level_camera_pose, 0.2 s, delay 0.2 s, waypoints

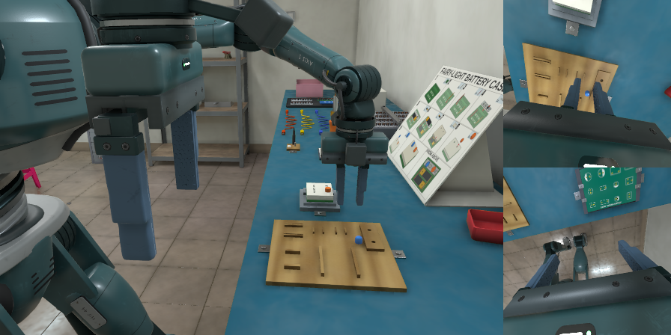R -70 127 283, 0 100 0, -11 0 -99, 110. L 176 296 667, 0 100 0, 99 0 -12, 24. Base. Camera 1172, -1 33 94, 100 2 0
R482532321500600500489500401110 L544574417500600500599500488024 B500500500

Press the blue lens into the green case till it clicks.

L545575408501600500599499487024
